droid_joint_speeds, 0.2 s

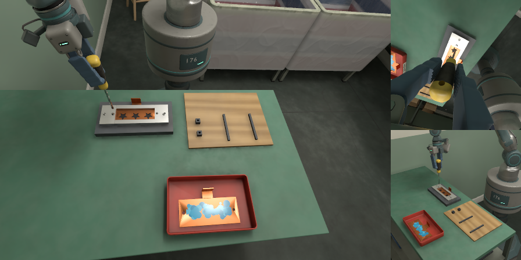R joints 57 27 95 11 65 -139, 359 -426 206, 9 19 -98, -97 24 -5, 31. Torso joints 144. Base. Camera 818 -427 604, -41 33 -85, 47 88 11

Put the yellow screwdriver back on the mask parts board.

[-0.32, -0.33, 0.52, 0.13, -0.37, 0.87, 1.00, 0.000, 0.000, 0.000, 0.00]
